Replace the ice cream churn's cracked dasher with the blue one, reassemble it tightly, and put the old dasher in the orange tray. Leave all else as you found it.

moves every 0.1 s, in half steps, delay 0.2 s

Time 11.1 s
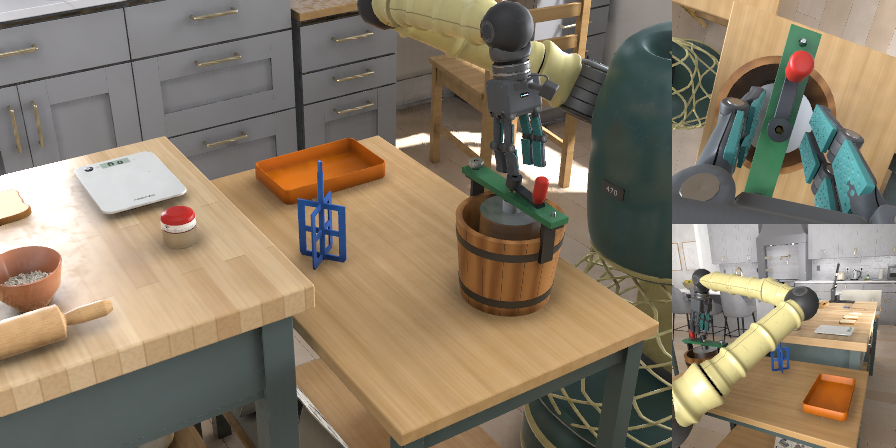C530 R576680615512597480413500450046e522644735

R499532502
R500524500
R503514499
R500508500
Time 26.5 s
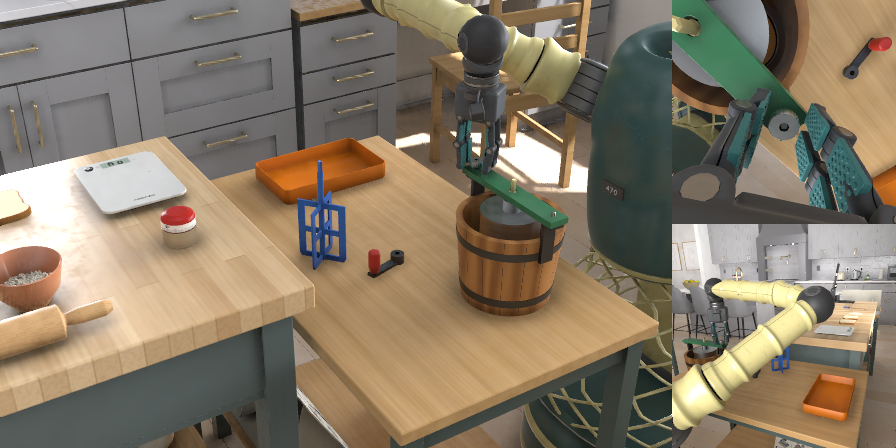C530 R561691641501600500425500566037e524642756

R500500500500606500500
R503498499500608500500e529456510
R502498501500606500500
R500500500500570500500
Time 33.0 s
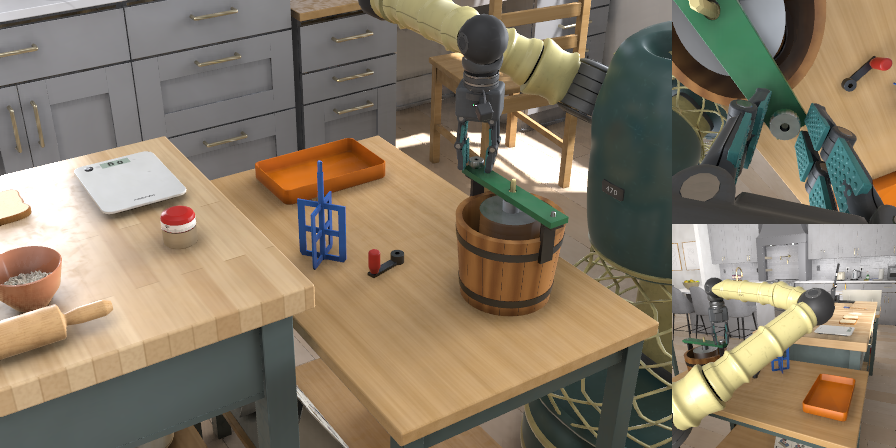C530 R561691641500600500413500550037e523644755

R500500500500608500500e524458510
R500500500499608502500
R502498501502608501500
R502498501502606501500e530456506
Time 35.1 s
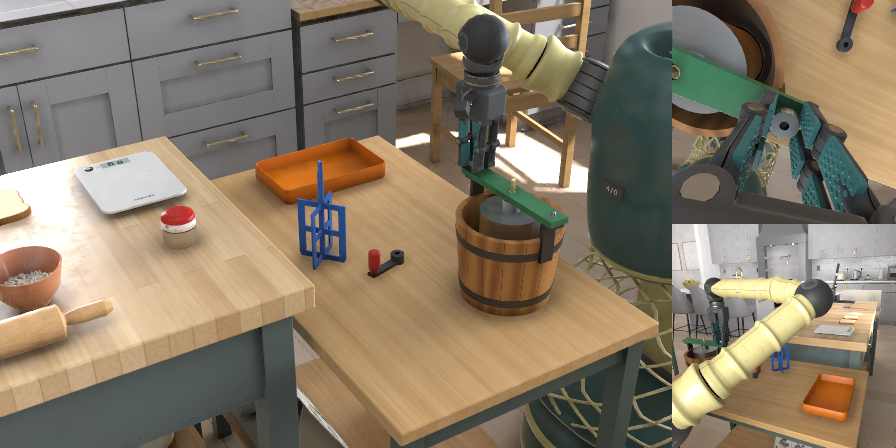C530 R561691642500600500424499565024e524642756

R504498497499394497500
R502498496499392497500
R502498496499392497500e479546488
R504498497499392497500
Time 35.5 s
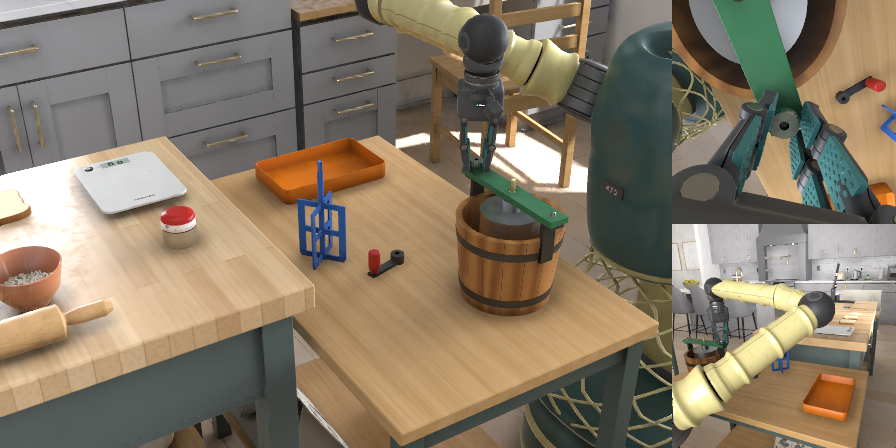C530 R561691642499600501402499479024e520650753

R504498497499392497500e481548484
R504498497499390497500
R504498497499390497500
R504498497499390497500e486544479
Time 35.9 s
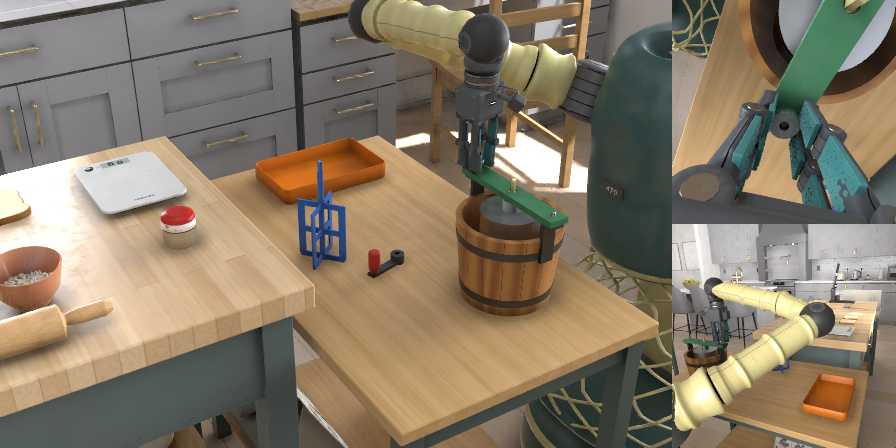C530 R561691642499600500440499420024e516660750

R504498497501392498500
R504498497501394498500e487544478
R504498497501392498500
R504498497501392498500
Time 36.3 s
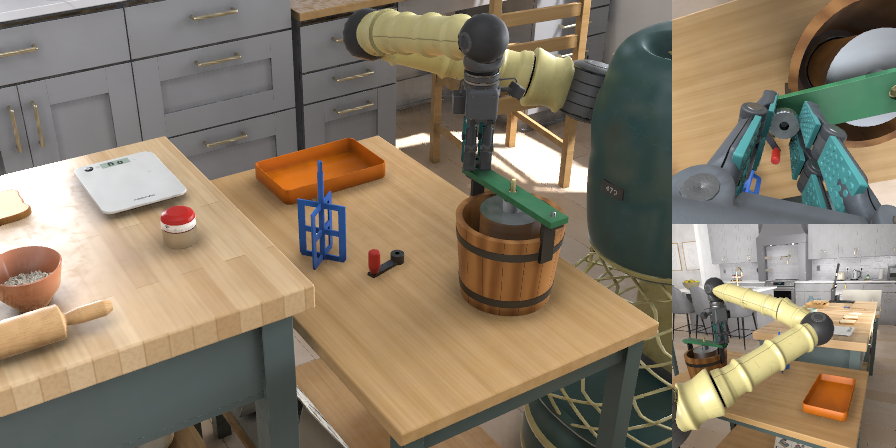C530 R561691642500600500528500404024e513670746

R504498497501392498500e491542473
R503498499501392498500
R503498499501392498500
R501498498500394500500e494540477
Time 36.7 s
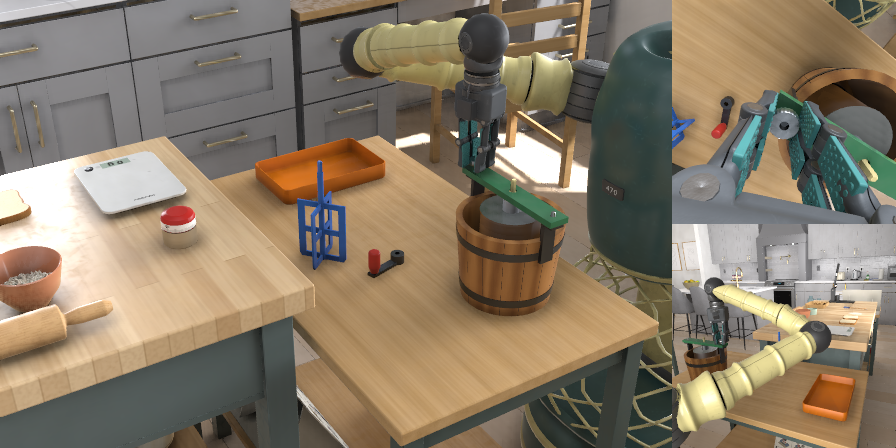C530 R561691642500600500589500455024e511678742

R501496498500398500500
R501496498501400498515
R503498499501432498513
R503496499498474499500
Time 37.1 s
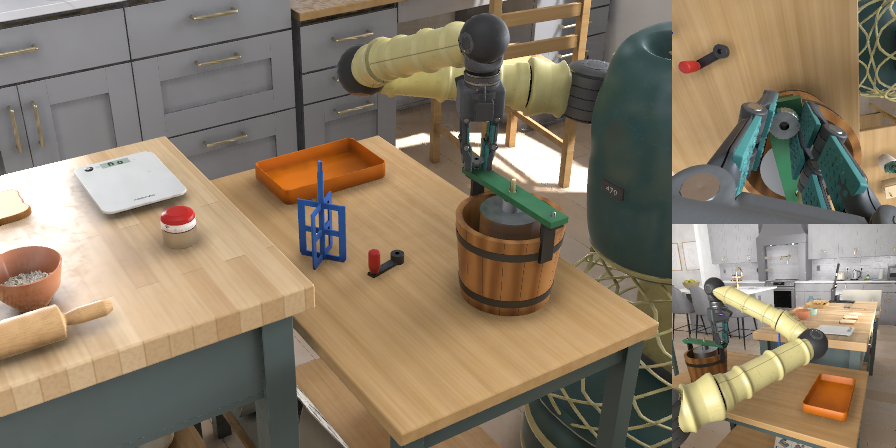C530 R561691641500600500596500528034e510686737

R500500500
hold
hold
hold
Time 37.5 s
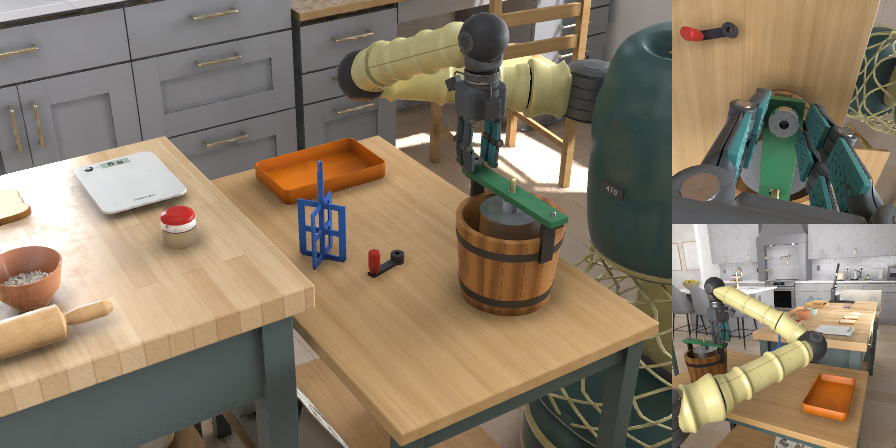C530 R561691642500600499595500533037e510687737

R503498499502544501500e501488503
R500500500502588501500
R500500500500602500500
R500498500500606500500e505464522
R503498499500606500500
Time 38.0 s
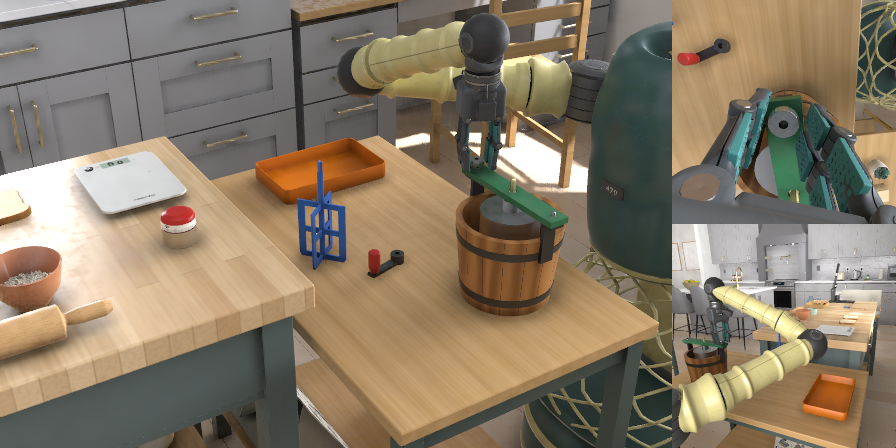C530 R561691641500600500600500491037e510681740

R501500498500608500500e507462521
R500498500500608500500
R500498500500608500500e510460521
R502498501500608500500
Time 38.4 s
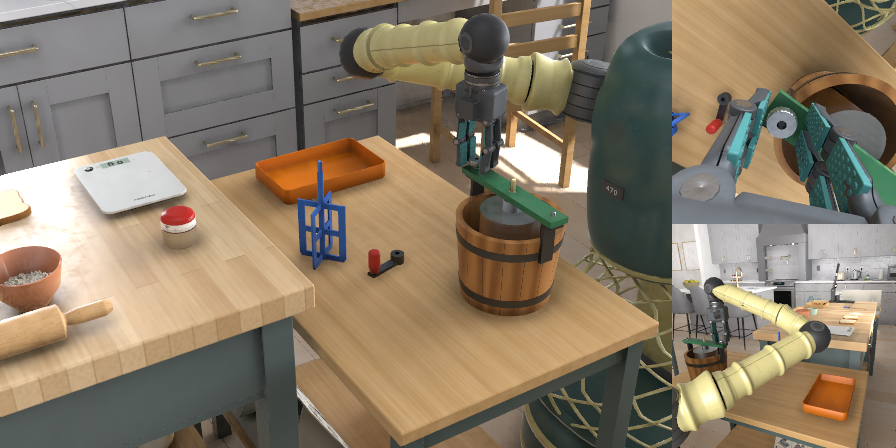C530 R561691641500600500561500421037e512673744

R500500500499606502500e511464519
R500498500499606502500
R500500500500608500500
R502498501500608500500e512464517
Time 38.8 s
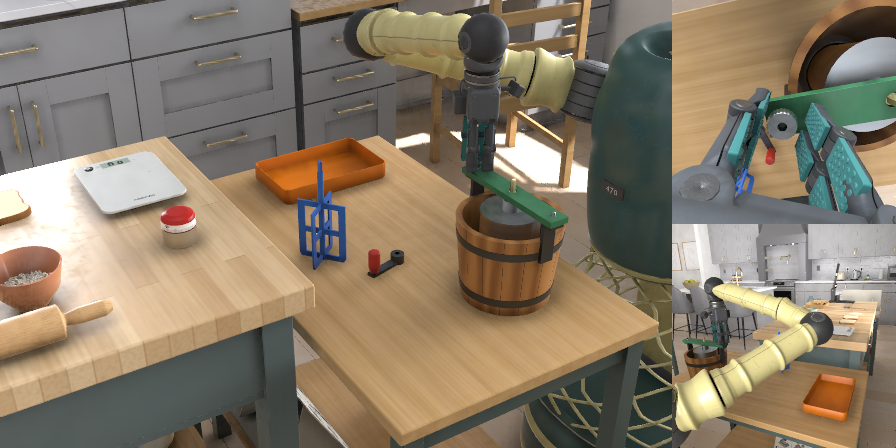C530 R561691641500600500484500401037e515664748

R500498500500606500500
R501500498500608500500
R503500499500608500500e517458515
R500498500500606500500
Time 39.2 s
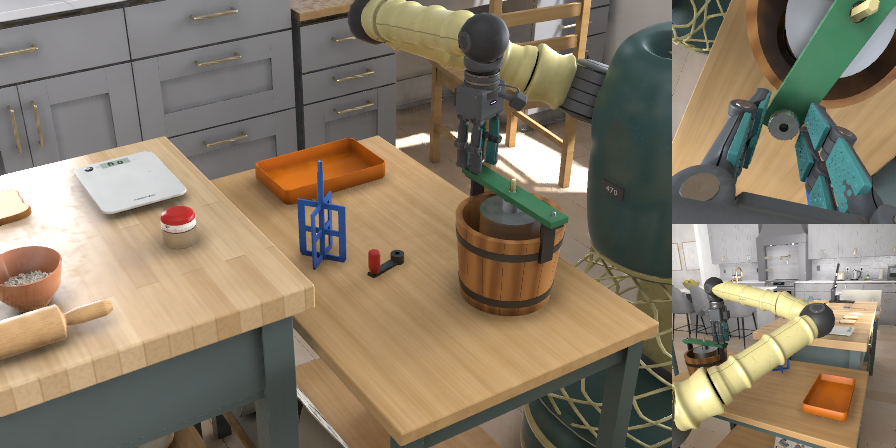C530 R561691641500600500411500454037e518655752

R498500499500608500500e520460514
R500498500499608502500
R502498501501608503500e521458512
R502498501502606501500
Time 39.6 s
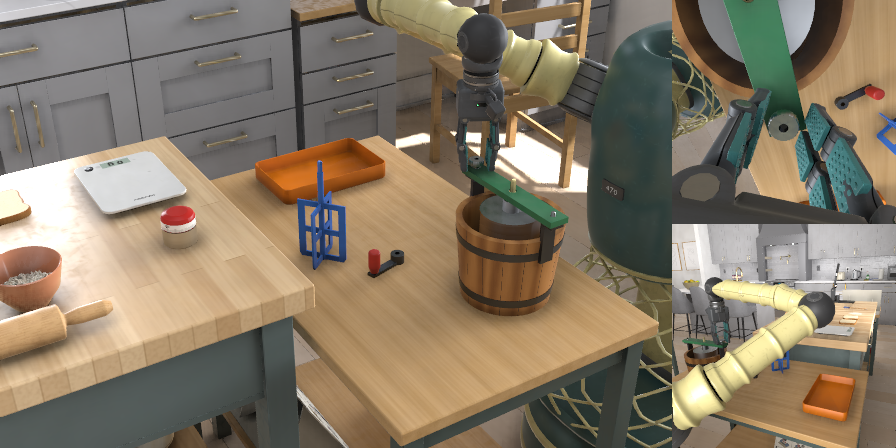C530 R561691641500600500406500533037e522645755

R500500500500606500500
R500498500500608500500e526458511
R503498499500608500500
R501500498499608502500e530456508
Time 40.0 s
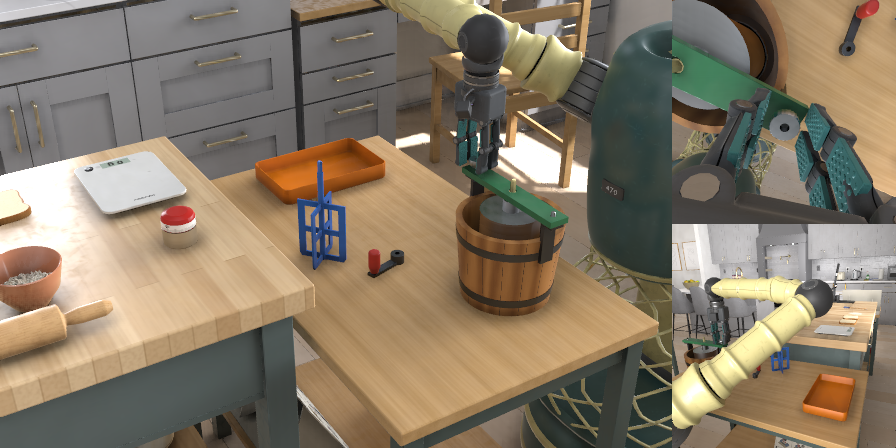C530 R561691642500600500451500587037e527636757

R500498500501602503500
R500498500502564501500
R500500500500524500500
hold
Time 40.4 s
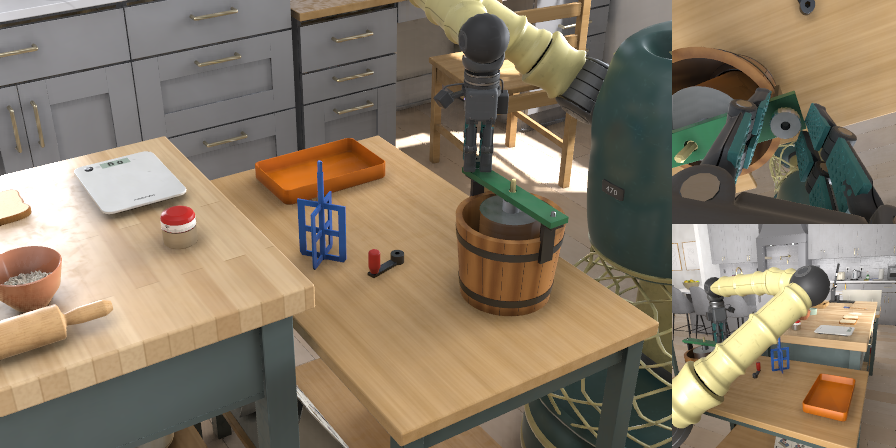C530 R561691641500600500525500597037e533627758

R500500500500500500478
hold
hold
hold
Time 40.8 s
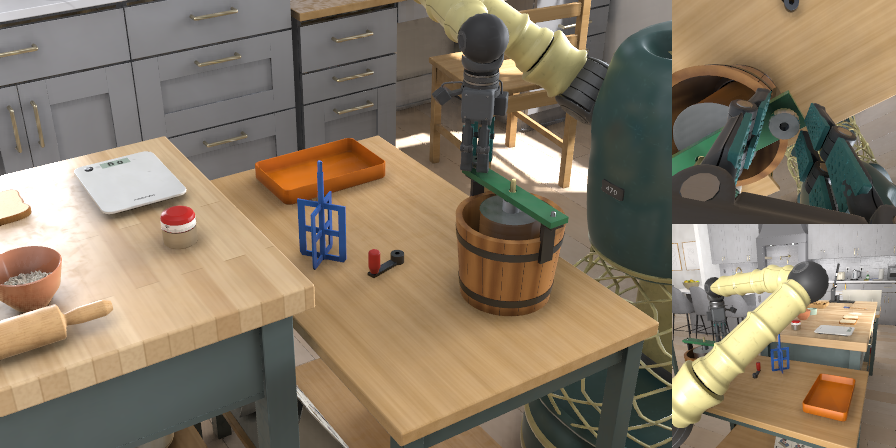C530 R561691642500600500529500596025e534627758

hold
hold
R501498498498454499500
R501498498498408499500e469544496
R501498498498392499500
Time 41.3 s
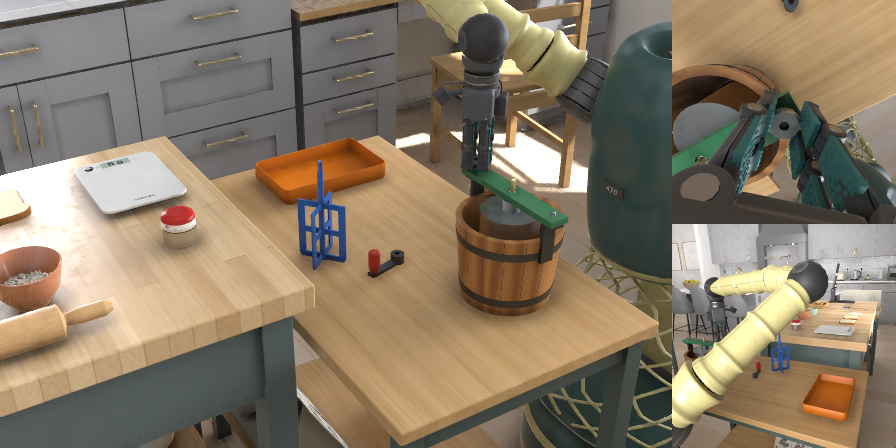C530 R561691642500600500516500599024e533628758

R501498498498390499500e468552493
R501498498498390499500
R501498498499392497500
R502498496499392497500e474548489
